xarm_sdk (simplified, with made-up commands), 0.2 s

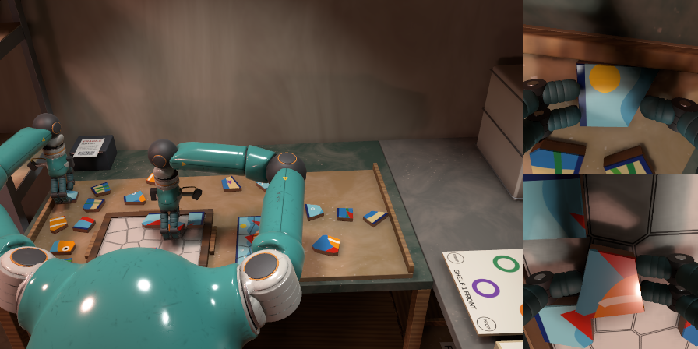R 467 49 40, 1 2 -100, -99 -10 -1, 38, tips 0 -29 130, 12 25 130, -12 29 130. L 628 411 27, 0 -1 -100, 99 16 0, 44, tips 0 31 130, 12 -30 131, -12 -30 131. Base. Camera -572 -308 900, 83 9 -55, 9 -100 -4
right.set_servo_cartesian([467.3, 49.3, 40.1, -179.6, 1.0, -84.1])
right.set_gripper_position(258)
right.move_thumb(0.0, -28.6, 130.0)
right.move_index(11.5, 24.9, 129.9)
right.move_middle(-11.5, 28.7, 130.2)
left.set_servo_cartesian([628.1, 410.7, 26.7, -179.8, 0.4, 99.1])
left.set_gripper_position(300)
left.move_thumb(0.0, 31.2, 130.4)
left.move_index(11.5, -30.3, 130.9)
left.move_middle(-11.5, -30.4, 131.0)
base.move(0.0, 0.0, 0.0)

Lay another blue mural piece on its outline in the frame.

right.set_servo_cartesian([467.3, 49.3, 33.1, -179.5, 1.0, -84.0])
right.set_gripper_position(159)
right.move_thumb(0.0, -18.4, 125.0)
right.move_index(11.5, 19.0, 128.0)
right.move_middle(-11.5, 18.2, 126.5)
left.set_servo_cartesian([627.9, 410.9, 26.9, -179.8, 0.4, 99.1])
left.move_thumb(0.0, 34.2, 132.3)
left.move_index(11.5, -29.3, 130.9)
left.move_middle(-11.5, -29.4, 131.0)
base.move(0.0, -0.2, 0.0)
